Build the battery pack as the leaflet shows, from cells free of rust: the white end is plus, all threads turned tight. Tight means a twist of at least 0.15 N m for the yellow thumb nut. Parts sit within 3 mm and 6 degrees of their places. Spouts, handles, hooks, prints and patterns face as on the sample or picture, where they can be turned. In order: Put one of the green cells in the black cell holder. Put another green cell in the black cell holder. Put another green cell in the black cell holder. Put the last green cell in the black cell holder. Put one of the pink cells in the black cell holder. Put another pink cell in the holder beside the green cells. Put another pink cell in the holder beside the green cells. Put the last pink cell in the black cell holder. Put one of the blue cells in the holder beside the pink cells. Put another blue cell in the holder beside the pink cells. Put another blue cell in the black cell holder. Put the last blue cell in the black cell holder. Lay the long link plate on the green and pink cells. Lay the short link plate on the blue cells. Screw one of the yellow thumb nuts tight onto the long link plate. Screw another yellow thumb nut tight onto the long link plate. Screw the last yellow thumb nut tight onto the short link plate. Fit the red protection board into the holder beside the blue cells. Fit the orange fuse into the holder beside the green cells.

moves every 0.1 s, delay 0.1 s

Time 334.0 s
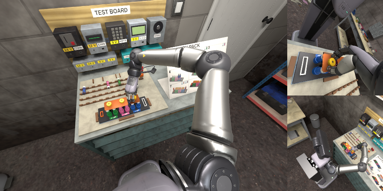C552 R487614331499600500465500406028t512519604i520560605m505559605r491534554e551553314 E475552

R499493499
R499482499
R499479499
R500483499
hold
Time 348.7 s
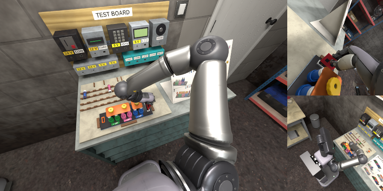C552 R505623328508599508597491522000t514540601i520549607m506548606r491536547e539541311 E475552

R499501499
R500499499
R500497499
R501495499
Rt502522488i496481492m498486492
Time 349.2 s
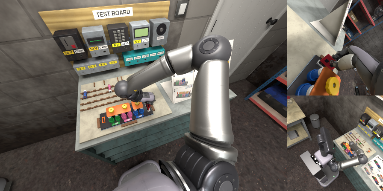C552 R506622327507599507597491523000t514538602i520546607m506546605r491536547e541541310 E475552

hold
hold
hold
hold
R498499499501498499500
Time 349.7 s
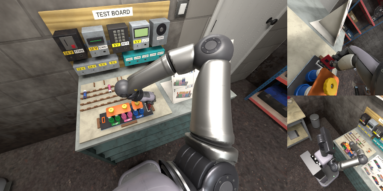C552 R506621327508600506597491523000t513537603i520546607m504546606r491536547e542540309 E475552

R497499499501496497500
R495499499501494496500
R495499499500494496500
R496501499500495497500
R498502500
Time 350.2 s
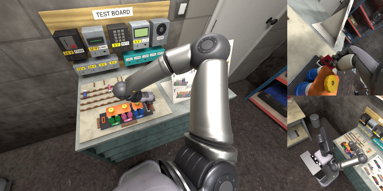C552 R505621327511599508595488528000t513537603i520546607m504546606r491536547e540540309 E475552

R499503499
R499504499
hold
hold
Rt503523487i496482492
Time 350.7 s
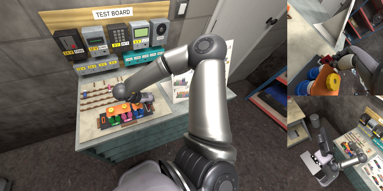C552 R505622327512599508595487530000t513537603i520546607m504546606r491536547e538540310 E475552

hold
hold
R500499499500500502500
R500499499499500504500
R500499500498500506500
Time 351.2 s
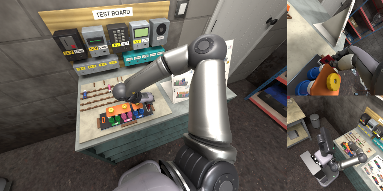C552 R505622327511599508595487530000t513537603i520545607m504546606r491536547e538540310 E475552

R499500500498499507500
R499500499498499508500
R499500499498499508500
Rt503524486
hold
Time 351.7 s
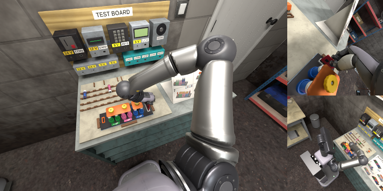C552 R505622327501600505595497531000t513537603i520546607m504546605r491536547e543541309 E475552

hold
hold
Rt502519490i497486494m500490495
Rt501507497i499495498m500497498
R500499500t500499500i499501500m500501500
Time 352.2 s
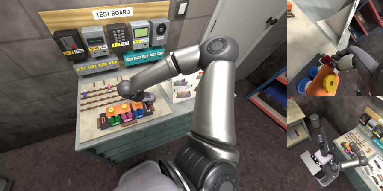C552 R505622327500600504595499531000t513536603i523545606m505546605r491536547e545541309 E475552

Rt500499499i498503500m500503500
Rt500498500i499503500m500503500
Rt500497500i500504500m499504500
Rt499494501i499506499m500503500r500499504
Rt499496501i499503499r500498505
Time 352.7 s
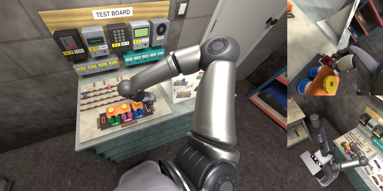C552 R505622327499600504595499531005t513532603i521550606m504550605r491536547e545541309 E475552

Rt499497501m501500500r500498506
Ri500499500r500499505
hold
R499498499498500500500
R499497500496499500500t500504500i500495500m500496500r500500501
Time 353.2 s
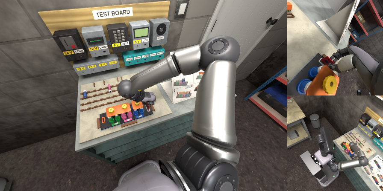C552 R505622327499600504595499531011t512528604i520551606m505551605r492534555e546541309 E475552

R498496500496499500500i500494500m500495500
Rt500504500i500494500m500495500
R499498500t500504500i500494499m500495500
Rt500504500m500495500
Rt501505498m500497498
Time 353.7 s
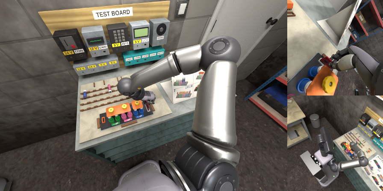C552 R505621327499600501595500532001t512532605i520545606m505545606r492534555e546541309 E475552

Rt502517493i498492497m500494496r500500498
Rt504526486i496487494m499489492
Rt504527485i496486493m499488492r500500497
R499501499i496485493m498487492
R499503499t504526487i498484493m499487493r500500498
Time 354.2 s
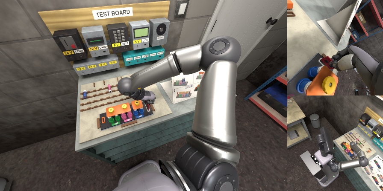C552 R505621328499600501595500532000t512535603i516544605m504544605r492534553e546541309 E475552

R499505498r500500498
R499506499r500500498
R499508499
R499509500t504527486i496486493r500501498
hold
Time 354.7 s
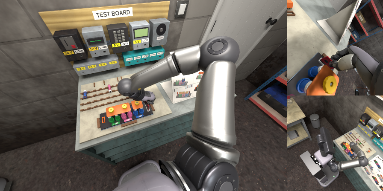C552 R505622328500600501595500532000t513534604i520543606m506544605r492534550e546541310 E475552

hold
Rr500501498
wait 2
R499503500
R499498500
R499498500
R499498500
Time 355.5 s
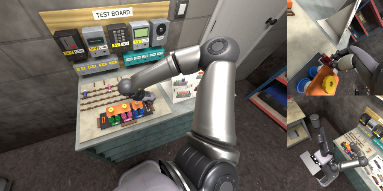C552 R505622328499600501595500532000t513534604i523543605m506543604r492535547e546541310 E475552

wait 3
Rt501515494i496493497m499494496
Rt500501500i500499500m500499500
Rt500499500i500501500m500501500
Rt500498500i501503500m500503500
Rt500497499i501505500m500504499
Rt500495500i501508500m500506500r500499502
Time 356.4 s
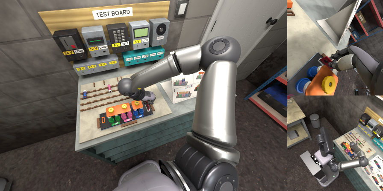C552 R505622327499600501595500532002t513531605i523545606m507545605r492535547e546541309 E475552

Rt500497500i498505500m499504501r500499504
Rr500499506
Ri497500500m499501500
Rr500500504
R499494499t499500500
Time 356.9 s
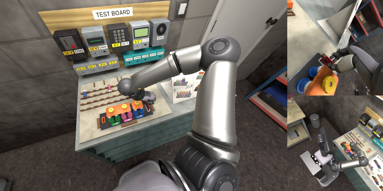C552 R505622327499600501595500532011t513527604i521551606m506551605r492534553e546541309 E475552

R499485499
R499474499
R500466499
R500465499
R500469499
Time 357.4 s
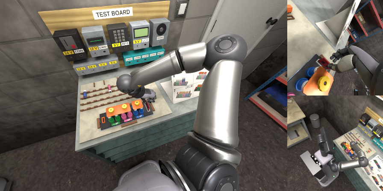C552 R505614327499600501595500532011t512527604i520551606m505551605r492534555e549538306 E475552

R499477499
R499486499
R499493499500500499500
hold
hold
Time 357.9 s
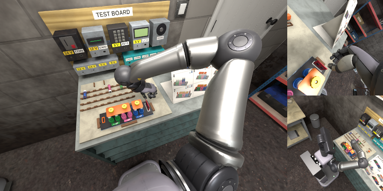C552 R505607327499600501595500532011t512527604i520551606m505551605r492534555e550536304 E475552

hold
hold
Rt500496501i500506501m500497498
Rt500485502i499518502m499489488
Rt500472501i496529501m499484472
Rt501468498i494530497m499489464
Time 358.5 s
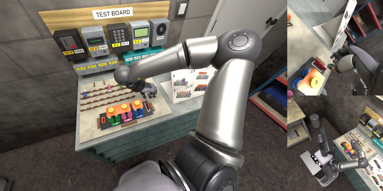C552 R505607327500600501595500532017t512522605i520558607m505546601r492534555e550536304 E475552

Rt501476497i494520496m501498473
Ri496509497m501502486
hold
hold
R498500513500499500500t499508501i499496501
